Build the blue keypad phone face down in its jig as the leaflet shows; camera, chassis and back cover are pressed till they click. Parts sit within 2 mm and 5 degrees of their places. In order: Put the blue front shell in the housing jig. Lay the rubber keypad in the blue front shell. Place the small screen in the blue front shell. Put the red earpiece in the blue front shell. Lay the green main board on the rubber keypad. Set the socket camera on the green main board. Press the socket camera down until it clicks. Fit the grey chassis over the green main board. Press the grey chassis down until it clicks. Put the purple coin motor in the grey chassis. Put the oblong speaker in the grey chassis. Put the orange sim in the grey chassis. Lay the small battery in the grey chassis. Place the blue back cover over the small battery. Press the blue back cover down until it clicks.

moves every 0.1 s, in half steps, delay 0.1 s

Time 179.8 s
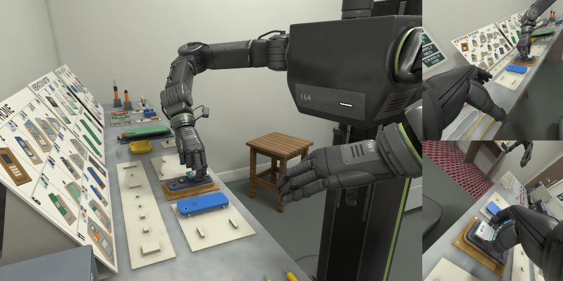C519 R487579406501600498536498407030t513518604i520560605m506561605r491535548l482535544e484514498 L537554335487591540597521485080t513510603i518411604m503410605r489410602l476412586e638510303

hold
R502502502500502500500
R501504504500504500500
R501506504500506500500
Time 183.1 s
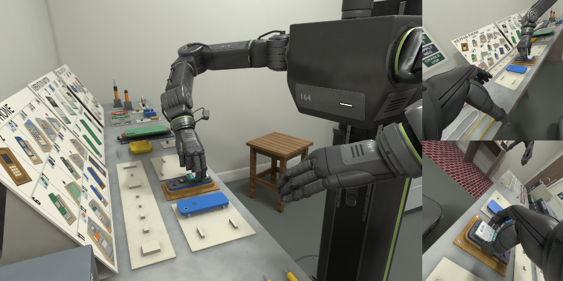C519 R487580406501600498535498406034t513516604i520562606m505562605r491535548l482535544e484514498 L537554335487591540597521485080t513510603i518411604m503410605r489410602l476412586e638510303

Ri500504500m500503500r500500502l500499502
Rr500500503l500499503
Rr500499503
Rm500501500r500500502l501499503
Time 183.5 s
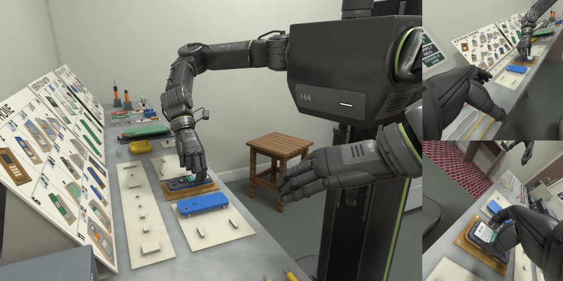C519 R487580406501600498535498406040t513513604i520566606m505565605r491535551l481534546e484514498 L537554335487591540597521485080t513510603i518411604m503410605r489410602l476412586e638510303

R502498502r500500502
R502492502l501499502
R502484502r500500502l500499502
R502476500l500500502
R502472500
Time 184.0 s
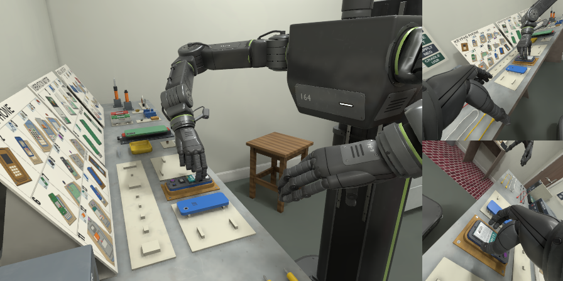C519 R487579406501600498535498406041t513513604i520566606m505566605r491535554l482533549e484514498 L537554335487591540597521485080t513510603i518411604m503410605r489410602l476412586e638510303

R502474500r500500501
R502482502
R502490502r500499501
hold
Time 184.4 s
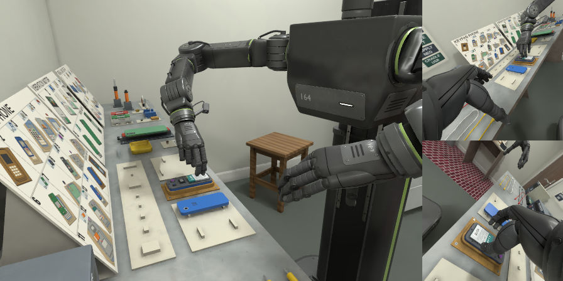C519 R487575406501600498535498406041t513513604i520566606m505566605r491535555l482533550e484513499 L537554335487591540597521485080t513510603i518411604m503410605r489410602l476412586e638510303

hold
hold
R505498483t500494500i500505500m500505500
R509498463t500492500i500508500m500508500
R512498433
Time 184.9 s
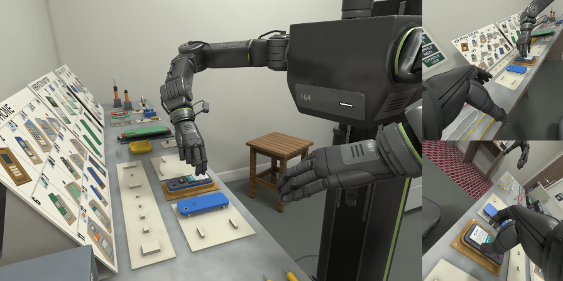C519 R488575405501600498535498406046t513510604i520569606m505568605r491534555l482533550e484513498 L537554335487591540597521485080t513510603i518411604m503410605r489410602l476412586e638510303

R516500411e466494415
R518504402
R520510402
R517512416
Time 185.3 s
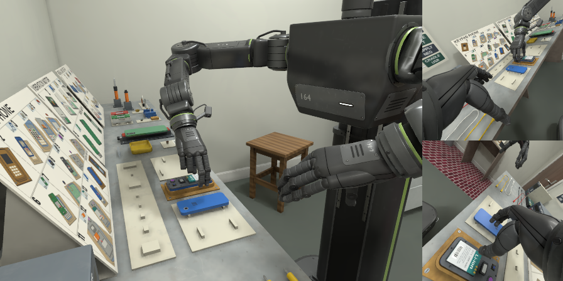C519 R489575391501600499535498406056t513505604i520574606m505574605r491534555l482533550e479512487 L537554335487591540597521485080t513510603i518411604m503410605r489410602l476412586e638510303

R514514433
R510510455
R507508471
hold
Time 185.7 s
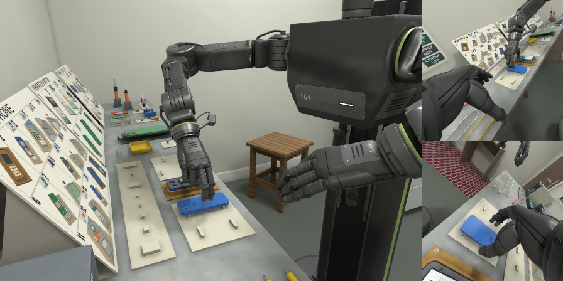C519 R491578381501600499535498406056t513505604i520574606m505574605r491534555l482533550e477514474 L537554335487591540597521485080t513510603i518411604m503410605r489410602l476412586e638510303

hold
hold
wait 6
R502508502
R502518502
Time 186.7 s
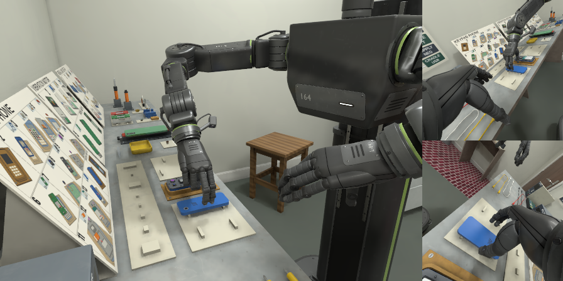C519 R492578379501600498535498406056t513505604i520574606m505574605r491534555l482533550e477514472 L537554335487591540597521485080t513510603i518411604m503410605r489410602l476412586e638510303

R502526502502498500500
R500528500
R502522500
R502514500
